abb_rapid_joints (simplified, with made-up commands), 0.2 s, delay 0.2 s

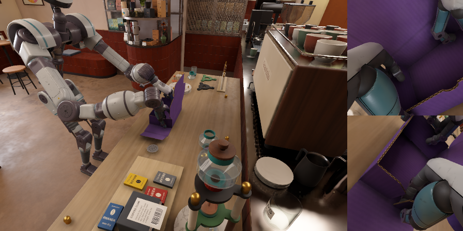R joints 68 22 -28 72 61 -85 -71, 846 -173 23, 20 -12 -97, 5 99 -11, 26, tips 18 52 151, 29 68 151, 1 128 150. L joints 65 15 -46 96 5 -97 41, 785 33 60, 1 21 -98, -100 -6 -3, 51, tips 21 -8 153, 22 -104 155, 8 -54 91. Torso joints 483. Base. Camera 1145 -991 693, -23 79 -57, 96 29 1
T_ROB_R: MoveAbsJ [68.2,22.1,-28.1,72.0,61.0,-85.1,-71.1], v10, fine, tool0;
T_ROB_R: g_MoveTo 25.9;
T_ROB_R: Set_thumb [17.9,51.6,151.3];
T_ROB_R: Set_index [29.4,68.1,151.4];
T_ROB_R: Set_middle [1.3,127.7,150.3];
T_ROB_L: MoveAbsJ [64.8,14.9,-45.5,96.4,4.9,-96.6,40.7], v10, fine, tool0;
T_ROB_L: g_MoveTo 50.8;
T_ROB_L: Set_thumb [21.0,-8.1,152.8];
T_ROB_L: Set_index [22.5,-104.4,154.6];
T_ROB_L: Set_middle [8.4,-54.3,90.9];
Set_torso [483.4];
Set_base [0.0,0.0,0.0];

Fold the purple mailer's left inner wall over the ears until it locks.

T_ROB_R: MoveAbsJ [69.1,21.5,-30.1,69.9,59.1,-85.9,-71.0], v60, fine, tool0;
T_ROB_R: g_MoveTo 10.7;
T_ROB_R: Set_thumb [22.6,68.6,144.9];
T_ROB_R: Set_index [29.1,56.8,146.6];
T_ROB_R: Set_middle [4.3,129.0,152.5];
T_ROB_L: MoveAbsJ [62.1,16.3,-40.6,98.3,9.6,-91.8,43.8], v100, fine, tool0;
T_ROB_L: g_MoveTo 48.5;
T_ROB_L: Set_thumb [21.2,-10.6,152.9];
T_ROB_L: Set_index [21.6,-104.5,154.6];
T_ROB_L: Set_middle [8.4,-54.3,90.4];
Set_torso [481.6];
